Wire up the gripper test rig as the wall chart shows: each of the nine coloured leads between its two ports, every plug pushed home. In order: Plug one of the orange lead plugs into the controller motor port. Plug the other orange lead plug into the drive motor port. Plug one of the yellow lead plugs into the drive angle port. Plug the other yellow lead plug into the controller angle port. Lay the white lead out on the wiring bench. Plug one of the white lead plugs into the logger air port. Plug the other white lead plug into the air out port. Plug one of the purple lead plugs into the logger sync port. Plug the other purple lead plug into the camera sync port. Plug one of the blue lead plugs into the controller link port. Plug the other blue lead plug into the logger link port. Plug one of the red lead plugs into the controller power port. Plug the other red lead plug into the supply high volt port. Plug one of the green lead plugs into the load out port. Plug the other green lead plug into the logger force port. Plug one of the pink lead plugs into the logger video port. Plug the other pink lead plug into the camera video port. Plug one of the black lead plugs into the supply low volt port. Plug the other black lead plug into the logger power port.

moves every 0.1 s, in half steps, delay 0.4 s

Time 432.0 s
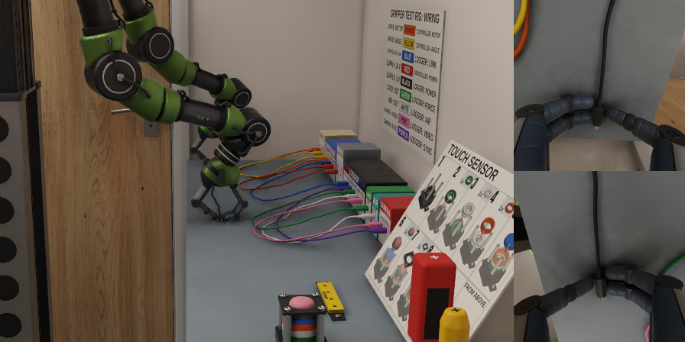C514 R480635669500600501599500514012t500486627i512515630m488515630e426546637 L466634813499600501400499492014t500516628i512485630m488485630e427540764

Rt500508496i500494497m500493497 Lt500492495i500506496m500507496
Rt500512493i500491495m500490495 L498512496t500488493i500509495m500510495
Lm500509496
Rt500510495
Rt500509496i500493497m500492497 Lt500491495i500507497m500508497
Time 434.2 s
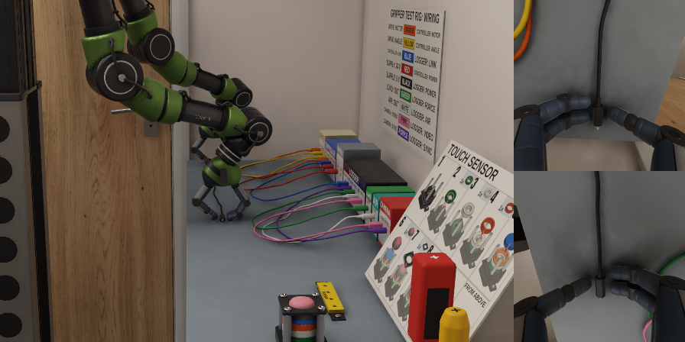C514 R480635669500600501599500514019t500482627i512519630m488518630e426546636 L467635813499600500400499492016t500516627i512483629m488482629e427540763

R502494496500512498500 L500492498500488500500i500497501
R502502498500512502500t500499500 L500502498500486500500t500501501
R502512500500508504500 L500512500
R502516500497504506500 L500516500
R500516500 L500514498
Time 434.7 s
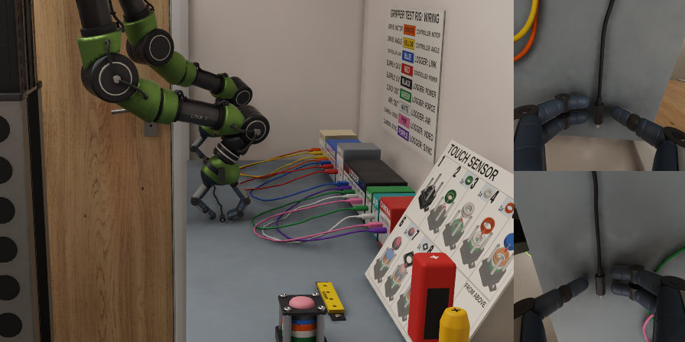C514 R480633669503600502599497510028t500477629i512522630m488521630e423547635 L467633813500600500401500488028t500524629i512479630m488478630e426540763

R500516498t500500501 L500516498
Rt500500502
Rt500499502i500499500m500499500
Rt500502500i500497499m500498499 Lt500501502
Rt500504499i500496499m500496499 Lt500501503m500500501
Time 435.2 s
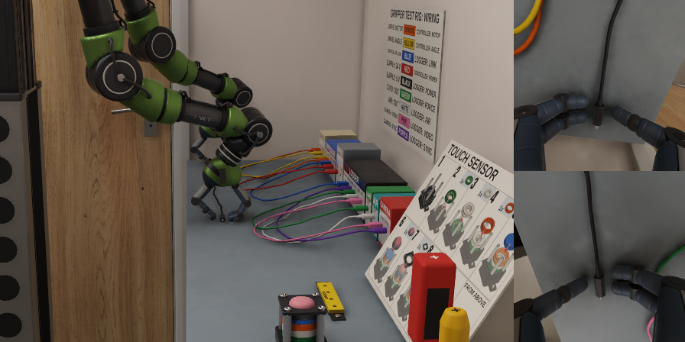C514 R481634669500600500600500507028t500477628i512522630m488522630e426546636 L467634813499600500401499484027t500522628i512478630m488478630e428539765

Rt500505499i500496499m500496499
Rt500503500 Lt500501501
R498510500t500504500i500496500m500495500 Lt500497499i500503499m500503499
Rt500508497i500492498m500492498 Lt500491496i500507497m500507497
R498510500t500509496i500491497m500491497 Lt500486494i500510496m500510496
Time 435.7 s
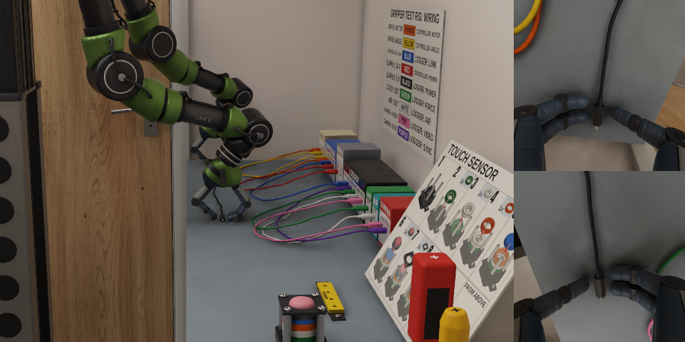C514 R481635669500600500600500507022t500480626i512519629m488519629e427546636 L467634813499600500401499484027t500523628i512478630m488478630e428539765

Rt500508497i500492498m500492498 Li500509497m500509497
Rt500507498i500494499 Lt500492497i500508499m500507499
Ri500495500m500494500 Lt500494499i500506500m500507500
Rt500507498i500494500 Li500506500
Rt500507497i500493499m500493499 Lt500493498i500507499m500507499
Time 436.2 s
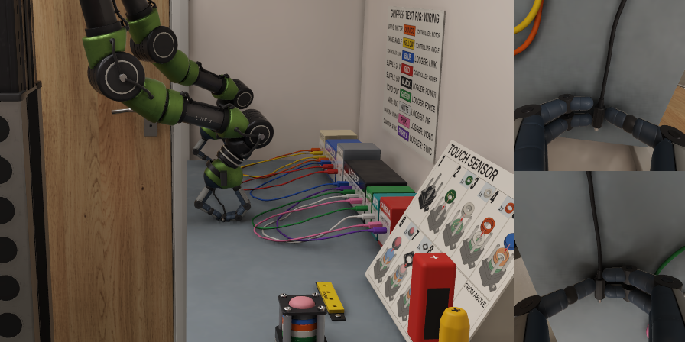C514 R482636669501600500600499507007t500488623i512512626m488512626e427546637 L468636813500600500401500484009t500512623i512487626m488487626e429539765

Rt500508497m500492498 Li500508498m500508498
Lt500492497
Lm500509498
Lt500492496m500509497
Rt500509496i500492497m500491497
hold
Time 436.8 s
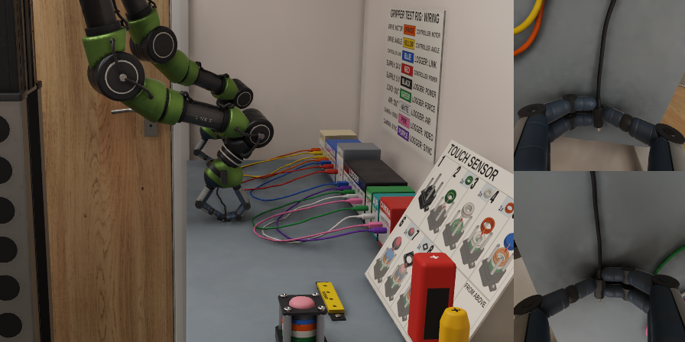C514 R482635669501600500600499507006t500488625i512511628m488511627e426546636 L468635813500600500401500484006t500511625i512488627m488488627e428539765

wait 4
L494506495t500496498i500505499m500505499
L494502495t500500501i500501500m500501500
L494500495t500502500i500499500m500499500
L494500497t500503500i500497500m500497500
hold
L496498498t500501500
hold
hold
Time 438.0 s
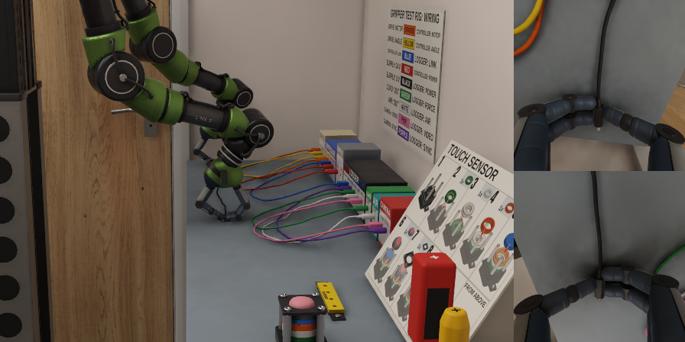C514 R482635669501600500600499507006t500489625i512511628m488511628e426546636 L468635813500600500401500484009t500513626i512487628m488487628e428539765

hold
Lt500502502i500498501m500499501
Lt500507503i500494502m500494502
L498496498t500508503i500494502
L498492498500498500500t500509504i500495502
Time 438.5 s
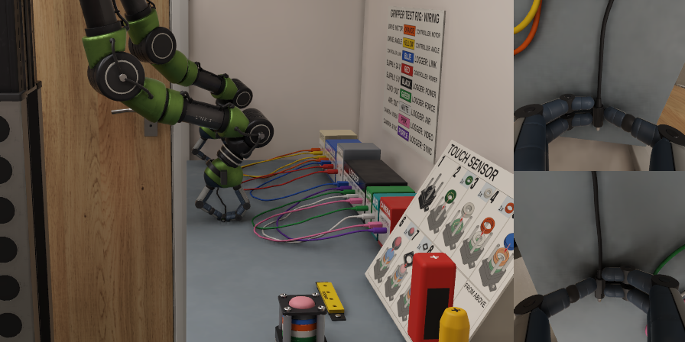C514 R482635669501600500600499507006t500488625i512511628m488511628e426546636 L467635813500600500401500484012t500514625i512485628m488485628e428539764

L498488498500494500500t500508503m500497501
L500486498500490500500t500506503
L500492498500486500500t500502501
L502500498500486500500t500499499
L500510498500488500500t500498499
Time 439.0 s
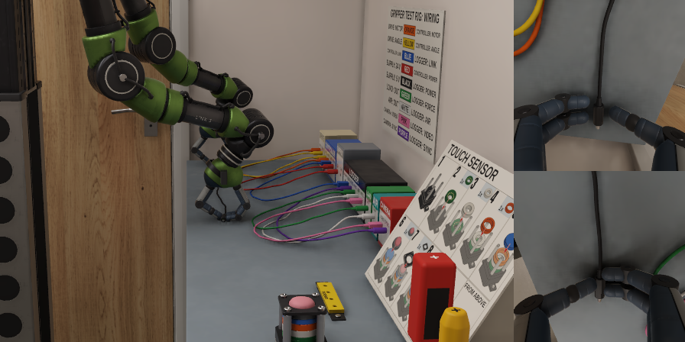C514 R482635669501600500600499507006t500489625i512511628m488511628e426546636 L467634813500600500401500483026t500522629i512479630m488479630e427540764

L500516498t500498499
L500516498
L500514498
hold
Lt500499502
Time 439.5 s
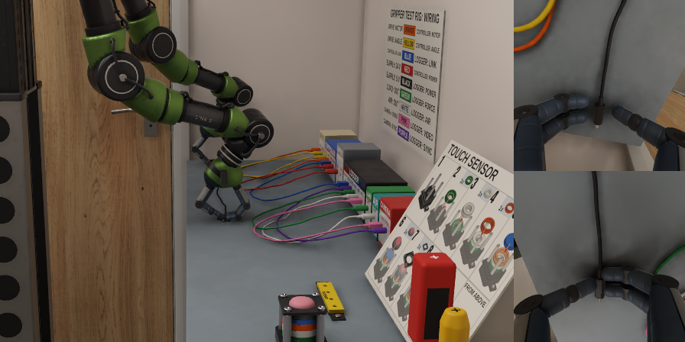C514 R482635669501600500600499507006t500489625i512511628m488511628e426546636 L468634813499600500403499475028t500524629i512479631m488478630e428539765

Lt500500501
Lt500498500i500502500m500502500
Lt500496499i500504499m500504499
Lt500495499m500504499
Lt500494498i500505498m500505498
L496510498t500490496i500508497m500508497
Lt500490495i500509497m500509497
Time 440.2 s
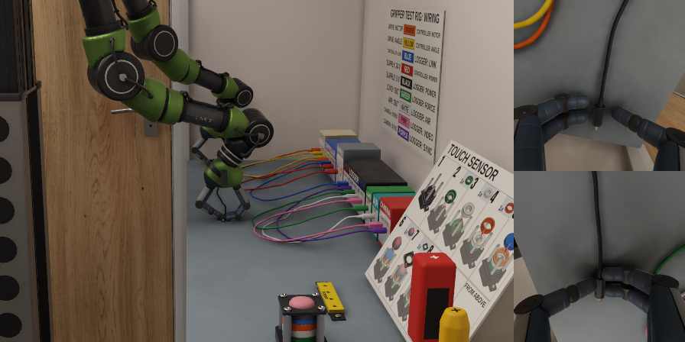C514 R482635669501600500600499507006t500489625i512511628m488511628e427546637 L468634813499600500403499474027t500523628i512479630m488479630e429538766

Lt500492497i500508499m500508499
Lt500494499i500506500m500507500
Lt500493499i500506500
L494504495500500500500t500492497i500506499m500507499
Li500507498m500508498
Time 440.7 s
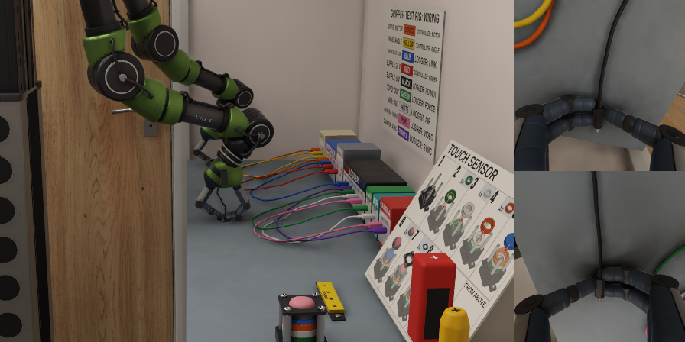C514 R482635669501600500600499507006t500489625i512511628m488511628e426546636 L468636813500600500403500474008t500513623i512488626m488487626e429538766

Lt500492496i500508498
hold
Lt500491496
hold
hold
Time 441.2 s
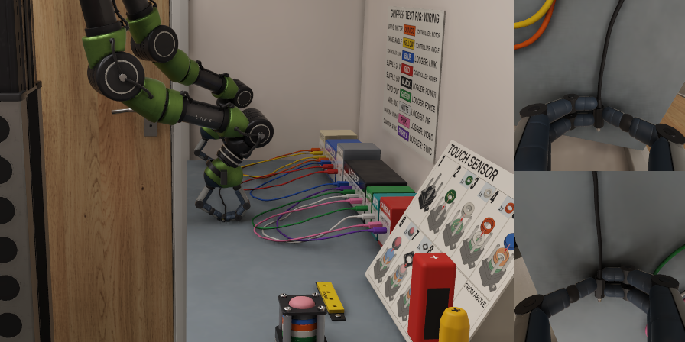C514 R482635669501600500600499507006t500489625i512511628m488511628e426546636 L468635813500600501403500474006t500512625i512489628m488488628e429539766

R494506497502500500500 L496506498
R494502497502500496500 L496502498i500508497m500509497
R494496497505500490500 L496494498
R496488500507498487500 L498484496500502500500
R498474504508494481500 L503468492500510500500
R501456508511486475500t500508496i500492497m500492497 L507450487502520498500
R506440519511472471500t500506498i500494498m500494498 L515434475504534496500t500490494i500509495m500510495
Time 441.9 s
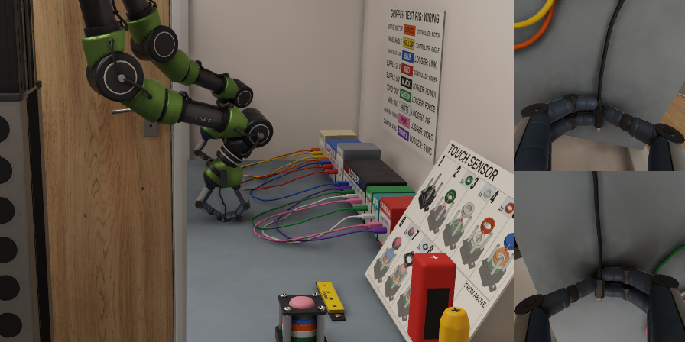C514 R482635669502600501600498507006t500489625i512511628m488511628e426546636 L468635813500600500403500474006t500512626i512489628m488488628e429539766

R511426525509460469500 L520422466507546495500
R521414532507450467500 L527416455509556491500
R529404531506446464500t500508496i500493497m500493497 L536412443511560487500
R542394522502444462500 L546410428514562483500
R553388512500444460500 L557410415516562482500
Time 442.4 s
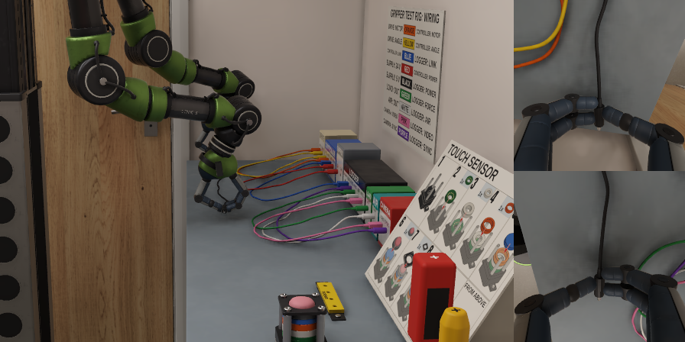C514 R483626672518598509596480518006t500488627i512511629m488511629e415548631 L470625810502600502401502490006t500512626i512490629m488489629e423542759

R568380499496446459500m500492496 L567410400514560481500
R577374490492448459500t500510494i500492496m500491496 L576410391514560481500
R584370483488450459500t500511493i500491495m500490495 L582410384512560481500
R588370481484452460500t500512493i500490495 L585410382510560483500
R590370481480454464500m500490495 L585412382508560485500
